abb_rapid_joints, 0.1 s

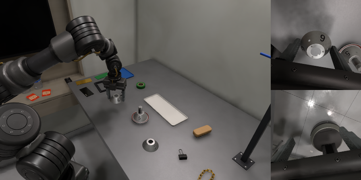R joints 130 -16 -127 76 -49 48 -172, 523 67 185, 0 0 -100, 0 -100 0, 110. L joints 123 20 109 106 52 21 61, 335 629 87, 0 0 -100, 99 16 0, 74. Torso joints 607. Camera 745 -49 674, -33 76 -56, 92 40 0
T_ROB_R: MoveAbsJ [129.7,-16.3,-127.4,76.2,-48.5,47.8,-172.3], vmax, fine, tool0;
T_ROB_R: g_MoveTo 110.0;
T_ROB_L: MoveAbsJ [122.7,20.5,109.1,106.4,51.7,20.9,60.6], vmax, fine, tool0;
T_ROB_L: g_MoveTo 73.7;
Set_torso [607.4];

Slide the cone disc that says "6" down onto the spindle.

T_ROB_R: MoveAbsJ [129.6,-16.2,-127.3,76.3,-48.5,47.7,-172.3], vmax, fine, tool0;
T_ROB_L: MoveAbsJ [122.7,17.9,109.6,102.0,53.9,24.2,55.2], vmax, fine, tool0;
T_ROB_L: g_MoveTo 70.4;
